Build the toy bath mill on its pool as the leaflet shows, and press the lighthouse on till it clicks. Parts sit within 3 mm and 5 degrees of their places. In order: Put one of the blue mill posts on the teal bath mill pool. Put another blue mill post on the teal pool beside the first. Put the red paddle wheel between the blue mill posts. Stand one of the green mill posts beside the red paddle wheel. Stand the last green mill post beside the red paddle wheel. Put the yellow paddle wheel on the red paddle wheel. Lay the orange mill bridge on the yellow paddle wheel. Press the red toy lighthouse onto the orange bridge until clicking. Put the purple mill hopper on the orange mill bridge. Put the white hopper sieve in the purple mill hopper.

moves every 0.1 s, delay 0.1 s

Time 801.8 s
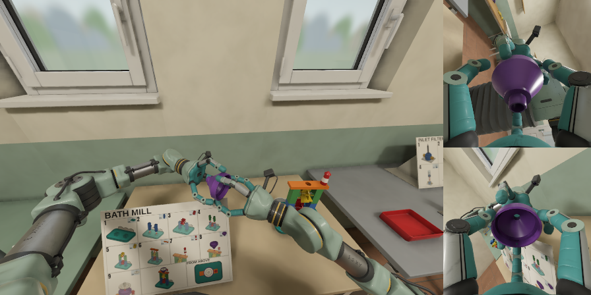C530 R498584335418499557523591535081t500452647i540523647m455526647e602617272 L495585337583500444511402516099t500556646i550471646m450471647e399577317 E510530

L486499509
R501499499 L481498512
R505499500498500498500 L477498514
R511499502496500496500 L477498514
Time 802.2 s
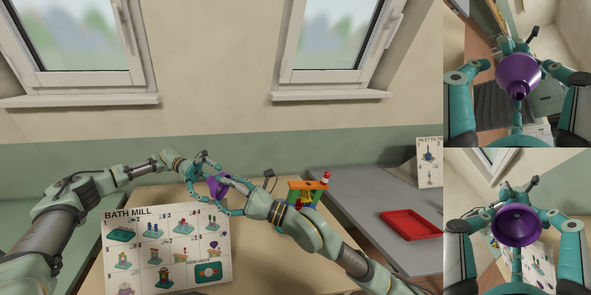C530 R498584335418499557523591535081t500452647i540523647m455526647e602616272 L490585341583500444511402516099t500556646i550471646m450471647e399577317 E510530

R522499506492500492500 L482499511
R533499511488501489500 L488499507
R545499516484502485500 L495498503
R552499519481502482500 L498498500
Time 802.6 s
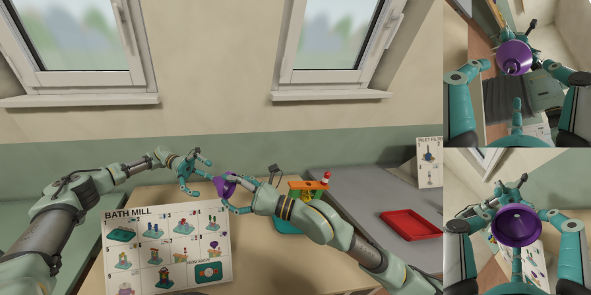C530 R507585338419514557533591524081t500452647i540523647m455526647e613602274 L483585345583500444511402516099t500556646i550471646m450471647e399576317 E510530

R556499520479502480500
R557499520479502480500
R556499520479503480500
R556499520479504480500
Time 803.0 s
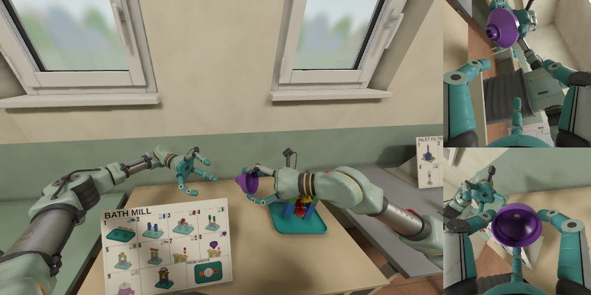C530 R525586345427544552553585503081t500452647i540523647m455526647e622583275 L483585345583500444511402516099t500556646i550471646m450471647e398576317 E510530

R555499520479504480500
R555499520480504479500
R555500521480505479500
R555500521481506478500i483492497m517488497
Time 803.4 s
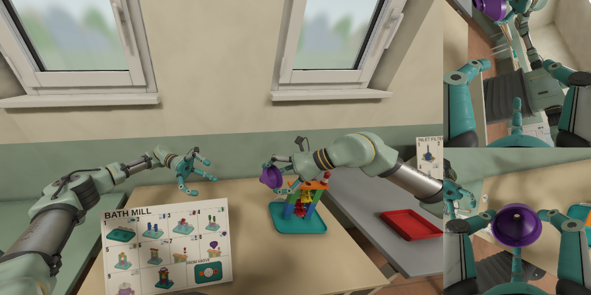C530 R549588354447576538574563478081t500452647i540523647m455526647e622561280 L483585345583500444511402516099t500556646i550471646m450471647e398576317 E510530

R555501521481506478500
R554501521482506478500
R554501521482506478500
R552502520483506478500
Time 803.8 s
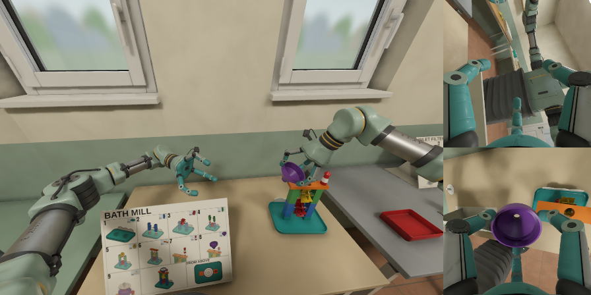C530 R567589361468592522584538462081t500452647i540523647m455525647e616550285 L483585345583500444511402516099t500556646i550471646m450471647e398576317 E510530

R546504518486506480500
R538508514489505483500
R526511509492503488500
R516512505495502492500
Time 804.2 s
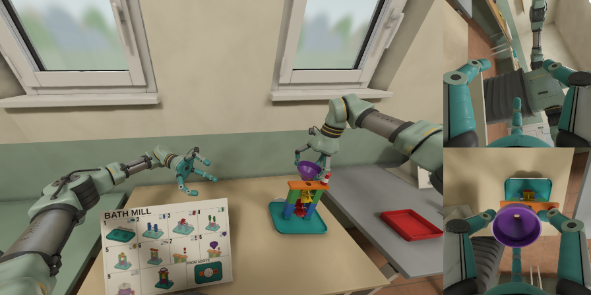C530 R587591368495600504587506450081t500452647i540523647m455525647e600540296 L483585345583500444511402516099t500556646i550471646m450471647e399576317 E510530

R507511501
R503508499
R500504498
R500501498
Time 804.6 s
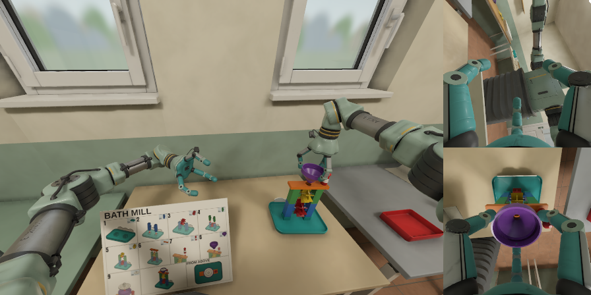C530 R590595369499600500586501449081t500452647i540523647m455525647e598541298 L483585345583500444511402516099t500556646i550471646m450471647e398576317 E510530

hold
Ri484490497m518490497
hold
hold
hold
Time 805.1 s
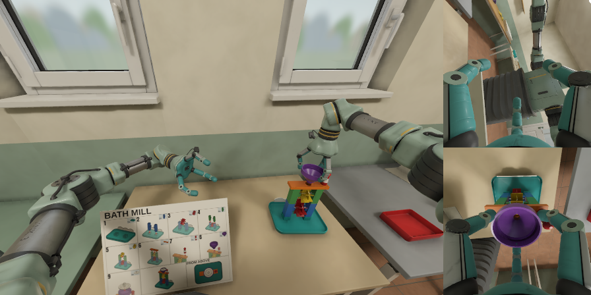C530 R590595369500600501586501449081t500452647i540523647m455525646e598541298 L483585345583500444511402516099t500556646i550471646m450471647e398576317 E510530

hold
R500499497
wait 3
R499500498
R499502498
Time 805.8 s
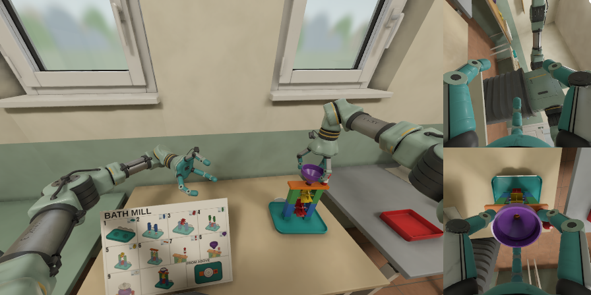C530 R590595369500600501586501449081t500452647i540523647m455525646e598541298 L483585345583500444511402516099t500556646i550471646m450471647e398576317 E510530

R499504497
R499505497
R500506497
R500507498
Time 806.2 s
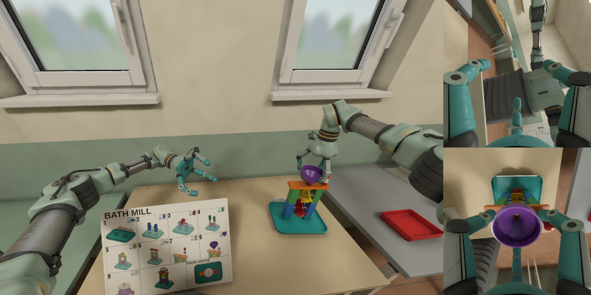C530 R590597369500600501586501449081t500452647i540523647m455525646e599542297 L483585345583500444511402516099t500556646i550471646m450471647e398576317 E510530

R500507498
R500506498i483492497m518488497
R500505498
R500504498
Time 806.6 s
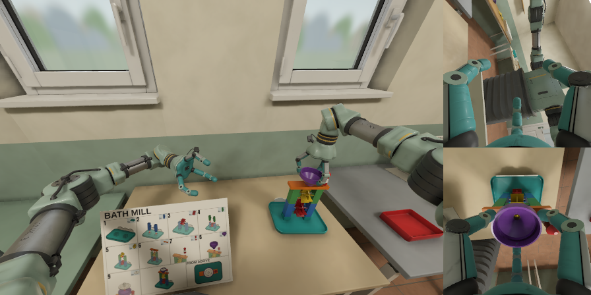C530 R589600369500600501586501449081t500452647i540523647m455525646e599544298 L483585345583500444511402516099t500556646i550471646m450471647e398576317 E510530

hold
hold
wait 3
Rt500487499i508505500m492505499
hold
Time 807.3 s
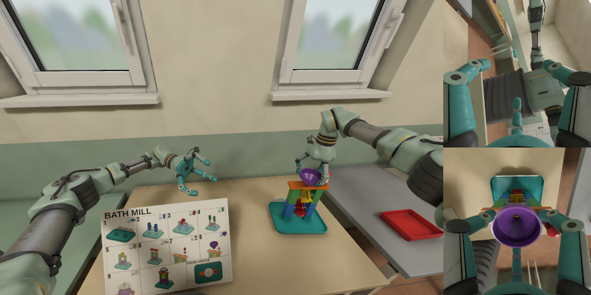C530 R590601369500600501586501449081t500452647i540523647m455525646e600545298 L483585345583500444511402516099t500556646i550471646m450471647e398576317 E510530

Ri508505500m492505499
Rt500493500i509505500m494504500
Rt500501501m498501501
Rt500504501m501500501
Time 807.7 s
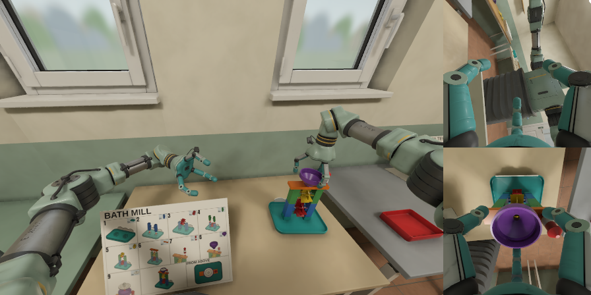C530 R589601369500600501586501449105t500439646i550529647m446530646e600545298 L483585345583500444511402516099t500556646i550471646m450471647e398576317 E510530

hold
Rt500503500
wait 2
E508500
E531500
E565500
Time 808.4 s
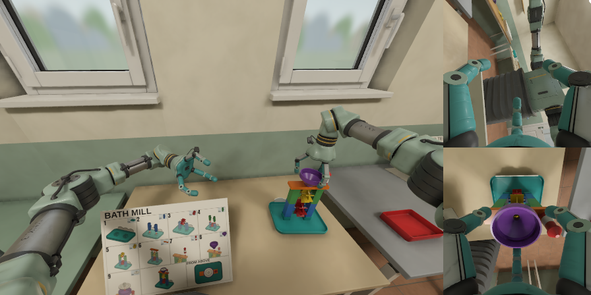C530 R590601368500600501586501449102t500444647i552530647m448530647e600545297 L483585345582500443511402516099t500556646i550471646m450471647e399576317 E510530

E597500
E617500
E618500
E600500
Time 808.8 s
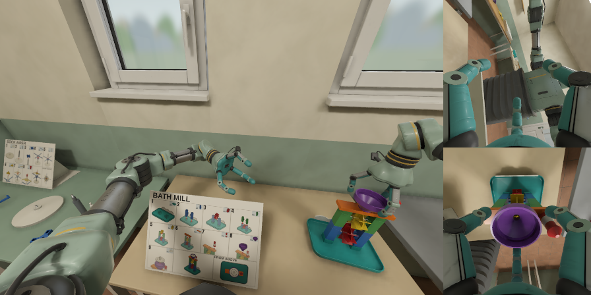C530 R631601330500600501564501423102t500444647i552530647m448530647e617545259 L523585343559500419515402512099t500556646i550471646m450471647e434576345 E529530

E567500
hold
hold
hold
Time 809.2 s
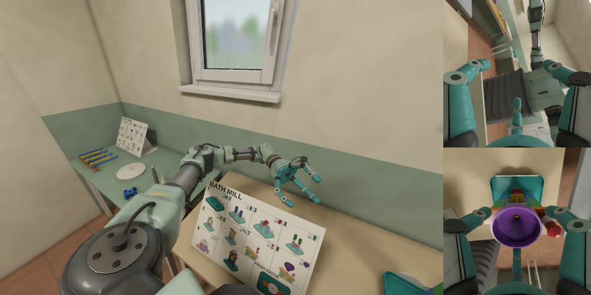C530 R658601277500600501534501406102t500444647i552530647m448530647e621545216 L561585327528500404518402506099t500556646i550471646m450471647e478576359 E549530

hold
hold
hold
R498496498 L495498504502500503500i497501500m502502500
R498491498 L490498511504499507500t500492500i490506500m509506500
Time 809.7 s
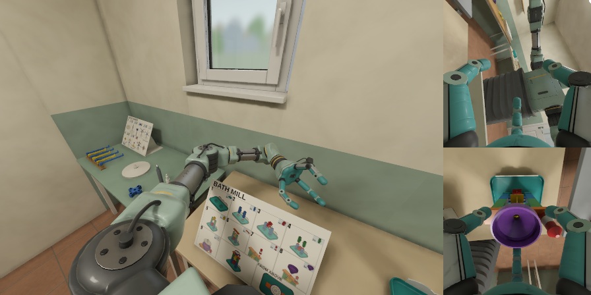C530 R659601275500600501533501405102t500444647i552530647m448530647e621545214 L562585326526500403519402505098t500556646i550471646m450471647e480576359 E550530

R498485498 L482497524508498513500t500490500i489506500m510506500
R498480499 L475498533512497519500t500491500i489506500m510506500
R498477499 L469500541515496524500t500493500i490506500m510506500e489468505
R499477499 L467505545516494527500t500489500i490506500m510506500e492467504
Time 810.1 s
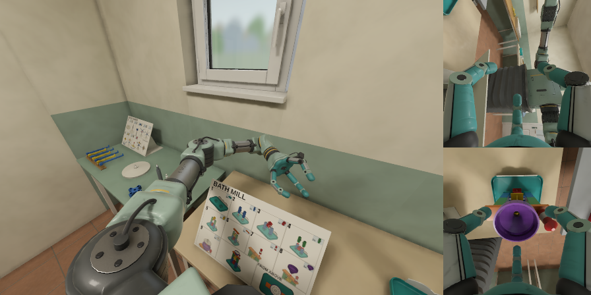C530 R659595275500600501533501405102t500444647i552530647m448530647e620541215 L554585338527519406540409494074t500546646i538478646m461478647e475567361 E550530

R499482498 L467513545517492527500t500489500i490506500m511506500
R499486498 L469521543517491527500t500488500i490506500m511506500
L470530540518489526500t500488500i490506500m511506500
L472535538518487526500t500488500i491505500m510506500
